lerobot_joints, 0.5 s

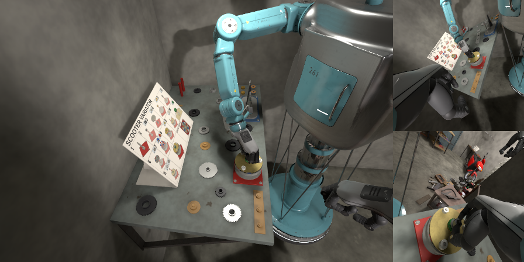R joints 97 11 -137 91 -34 14 117, 394 9 100, 0 0 -100, -5 100 0, 7, tips 18 30 106, 18 61 108, 7 44 71. L joints 42 87 -40 113 113 -63 -47, 373 350 283, 0 0 -100, -42 91 0, 14, tips 17 -27 106, 17 -68 108, 6 -44 74. Torso joints 430. Base. Camera 692 438 757, -18 -71 -69, -93 35 -12
{"right_j1.pos": 97.4, "right_j2.pos": 10.6, "right_j3.pos": -136.7, "right_j4.pos": 90.7, "right_j5.pos": -34.0, "right_j6.pos": 13.6, "right_j7.pos": 116.7, "right_grip.pos": 8, "right_thumb_x.pos": 17.7, "right_thumb_y.pos": 30.2, "right_thumb_z.pos": 106.3, "right_index_x.pos": 17.9, "right_index_y.pos": 61.3, "right_index_z.pos": 107.6, "right_middle_x.pos": 6.6, "right_middle_y.pos": 43.7, "right_middle_z.pos": 71.1, "left_j1.pos": 41.9, "left_j2.pos": 86.9, "left_j3.pos": -39.6, "left_j4.pos": 112.7, "left_j5.pos": 113.4, "left_j6.pos": -63.1, "left_j7.pos": -46.6, "left_grip.pos": 15, "left_thumb_x.pos": 17.4, "left_thumb_y.pos": -26.6, "left_thumb_z.pos": 106.5, "left_index_x.pos": 17.1, "left_index_y.pos": -68.1, "left_index_z.pos": 107.6, "left_middle_x.pos": 6.2, "left_middle_y.pos": -43.7, "left_middle_z.pos": 74.0, "t1.pos": 429.5, "forward.pos": 0.0, "left.pos": 0.0, "turn_left.pos": 0.0}

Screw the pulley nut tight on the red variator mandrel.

{"right_j1.pos": 104.0, "right_j2.pos": 4.6, "right_j3.pos": -146.9, "right_j4.pos": 101.7, "right_j5.pos": -4.9, "right_j6.pos": -13.6, "right_j7.pos": 116.1, "right_grip.pos": 0, "right_thumb_x.pos": 17.9, "right_thumb_y.pos": 38.4, "right_thumb_z.pos": 102.7, "right_index_x.pos": 20.2, "right_index_y.pos": 52.4, "right_index_z.pos": 103.6, "right_middle_x.pos": 6.6, "right_middle_y.pos": 43.8, "right_middle_z.pos": 66.1, "left_j1.pos": 41.7, "left_j2.pos": 86.9, "left_j3.pos": -39.8, "left_j4.pos": 112.5, "left_j5.pos": 113.4, "left_j6.pos": -62.8, "left_j7.pos": -46.9, "left_grip.pos": 15, "left_thumb_x.pos": 16.7, "left_thumb_y.pos": -26.4, "left_thumb_z.pos": 106.6, "left_index_x.pos": 17.1, "left_index_y.pos": -67.9, "left_index_z.pos": 107.5, "left_middle_x.pos": 6.2, "left_middle_y.pos": -43.9, "left_middle_z.pos": 73.9, "t1.pos": 431.8, "forward.pos": 0.0, "left.pos": 0.1, "turn_left.pos": 0.0}
